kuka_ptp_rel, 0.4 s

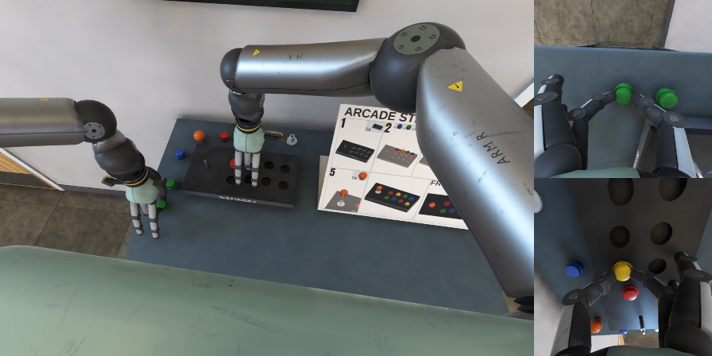R joints 92 -13 -116 64 -66 13 -10, 527 114 866, 0 1 -100, -100 1 0, 19, tips 0 -19 145, 23 78 145, 0 17 146, -23 78 145. L joints 93 68 -124 122 -62 -15 -41, 368 346 829, -1 0 -100, 100 -1 -1, 19, tips 0 20 144, 23 -87 141, 0 -16 146, -23 -91 139. Torso joints 768. Base. Head 8 60. Camera 121 12 1478, 49 7 -87, 14 -99 0

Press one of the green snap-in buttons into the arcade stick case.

R: PTP_REL {A1 -0.37, A2 0.01, A3 -0.14, A4 0.03, A5 0.22, A6 -0.34, A7 0.06}
R: GRIP(3.4)
L: PTP_REL {A1 1.84, A2 1.02, A3 1.06, A4 1.74, A5 -2.62, A6 1.09, A7 1.17}
L: GRIP(3.6)
L: SET_thumb({thumb_x 0.0, thumb_y -1.1, thumb_z -0.6})
L: SET_index({index_x 0.0, index_y 5.2, index_z 1.9})
L: SET_middle({middle_x 0.0, middle_y 2.1, middle_z -1.0})
L: SET_ring({ring_x 0.0, ring_y 2.9, ring_z 1.7})
